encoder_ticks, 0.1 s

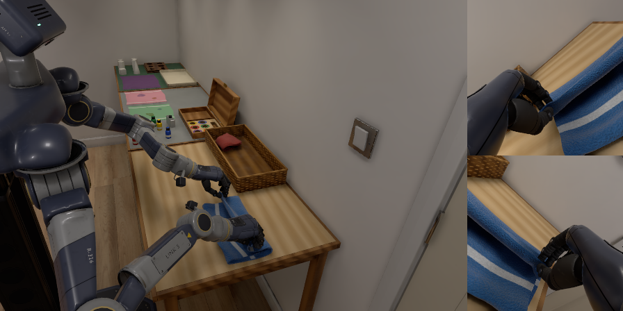R joints 77 63 -107 111 19 -39 49, 516 -223 836, 34 7 -94, 92 19 34, 1, tips 17 43 122, 21 59 125, 4 59 125, -12 55 122, -28 56 109. L joints 29 56 -98 105 0 -74 77, 510 11 837, 34 -6 -94, -93 14 -34, 2, tips 18 -44 121, 22 -62 126, 4 -60 125, -12 -56 122, -28 -58 109. Torso joints 517. Base. Camera 212 -812 1507, 33 80 -50, 93 -36 4
2921,2766,831,3312,2266,1607,2607,1,17,43,122,21,59,125,4,59,125,-12,55,122,-28,56,109,2381,2687,929,3247,2051,1209,2926,2,18,-44,121,22,-62,126,4,-60,125,-12,-56,122,-28,-58,109,517,0,0,2048

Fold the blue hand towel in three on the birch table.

2941,2760,806,3323,2262,1603,2602,0,16,47,120,21,55,123,4,58,124,-12,58,122,-28,60,109,2385,2670,914,3254,2048,1197,2927,0,16,-45,120,21,-55,124,4,-59,124,-12,-59,122,-28,-61,109,517,0,0,2048
